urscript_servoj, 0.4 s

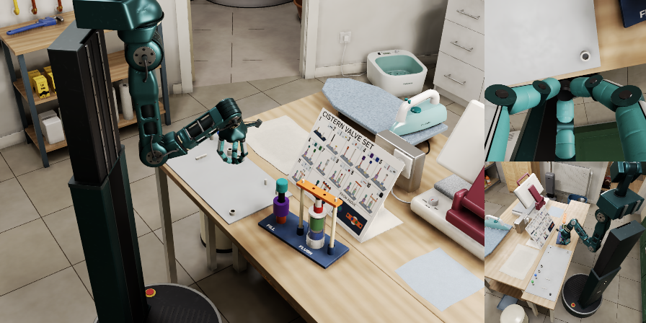R joints -19 -7 129 40 -104 125, 300 150 210, -1 1 -100, 1 -100 -1, 12, tips 0 -15 152, 13 7 152, -12 7 152. Torso joints 836. Base. Camera 620 -1556 1431, -14 80 -58, 99 16 -1
servoj([-0.3289, -0.1140, 2.2573, 0.6933, -1.8145, 2.1814])
rq_move(234)
set_thumb([0.000, -0.015, 0.152])
set_index([0.013, 0.007, 0.152])
set_middle([-0.012, 0.007, 0.152])
set_torso([0.836])
set_base([0.000, 0.000, 0.0000])

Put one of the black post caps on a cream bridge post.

servoj([-0.0649, 0.1146, 2.1556, 0.7071, -1.9133, 2.2675])
rq_move(255)
set_thumb([0.000, -0.003, 0.146])
set_index([-0.002, -0.001, 0.142])
set_middle([0.003, -0.001, 0.142])
set_base([0.000, 0.000, -0.0003])
